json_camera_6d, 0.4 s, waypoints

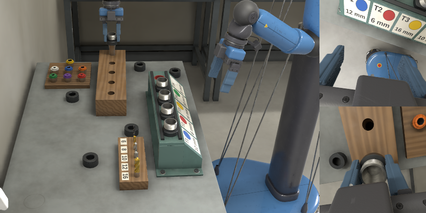R -197 -280 1886, -2 95 31, -100 1 -8, 42. L 185 -80 1430, -29 86 42, -25 -49 83, 94. Base. Camera 947, 4 -84 -54
{"right": {"position": [-0.197, -0.280, 1.886], "rotation": [0.075, 0.311, -0.947, -0.997, 0.009, -0.076], "gripper": 0.042}, "left": {"position": [0.185, -0.080, 1.430], "rotation": [-0.924, -0.143, -0.356, -0.245, -0.493, 0.835], "gripper": 0.094}, "base": [0.000, 0.000, 0.000]}

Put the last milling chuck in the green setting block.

{"right": {"position": [-0.189, -0.351, 1.833], "rotation": [0.079, 0.311, -0.947, -0.996, -0.004, -0.085], "gripper": 0.030}, "left": {"position": [0.187, -0.080, 1.429], "rotation": [-0.923, -0.144, -0.357, -0.245, -0.494, 0.834], "gripper": 0.094}, "base": [0.000, 0.000, 0.000]}
